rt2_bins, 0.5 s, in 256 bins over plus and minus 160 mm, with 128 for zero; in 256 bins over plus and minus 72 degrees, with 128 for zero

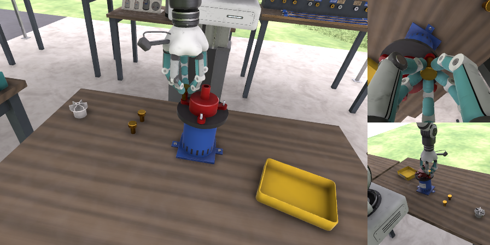R 525 31 193, 3 8 -100, -94 34 0, 20, tips 0 -18 145, 18 -5 146, 9 16 147, -11 14 147, -18 -5 146. Base. Camera 1047 107 475, -79 -11 -60, -19 98 7

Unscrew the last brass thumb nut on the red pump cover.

0 128 128 140 127 129 107 218 128 118 133 144 123 138 135 144 138 117 140 137 115 124 135 128 128 128
